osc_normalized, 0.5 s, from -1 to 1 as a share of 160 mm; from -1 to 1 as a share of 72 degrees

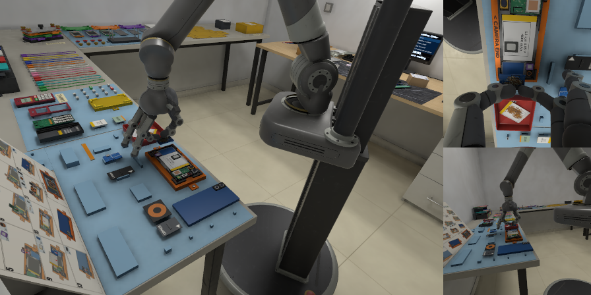R 454 243 58, 0 0 -100, 51 86 0, 3, tips 0 -14 158, 30 98 176, 0 11 160, -30 102 173. Base. Camera 47 863 534, 25 -79 -56, -92 -37 10

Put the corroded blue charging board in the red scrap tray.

[0.547, -0.325, -0.017, 0.000, 0.001, -0.108, 1.00, 0.000, 0.000, 0.000, 0.000, 0.000, 0.000, 0.000, 0.000, 0.000, 0.000, -0.015, 0.007, 0.000, 0.000, 0.000]
